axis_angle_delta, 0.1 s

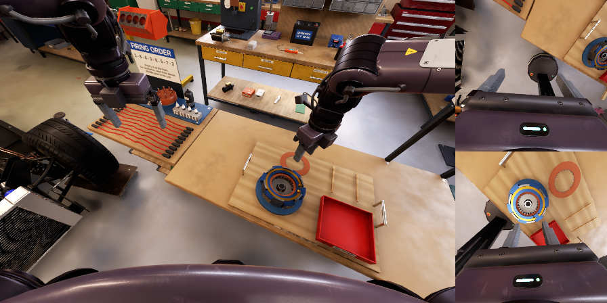R 454 -224 287, 0 0 -100, 54 -84 0, 46. L 451 240 405, 0 0 -100, 0 -100 0, 110. Base. Camera 132 2 696, 62 2 -78, 3 -100 0

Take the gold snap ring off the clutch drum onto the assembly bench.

right position: -0.8 -1.3 -2.7; rotation: 0.00 0.01 1.00 9.5
left position: 0.0 0.0 0.0; rotation: -0.99 0.10 0.09 0.1
base: 0.0 0.0 0.0
